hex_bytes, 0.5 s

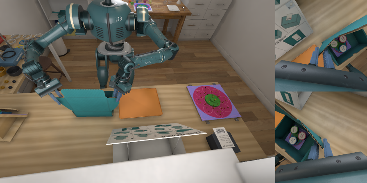R -392 611 363, 40 84 -36, -68 1 -74, 15. L -82 577 375, -26 92 -28, -74 0 68, 15. Base. Camera 774, 5 80 59, 100 -6 0

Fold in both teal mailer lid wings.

7E76C17FB6AC8149FCFF57E293E7F98F38195DCFE6800800800
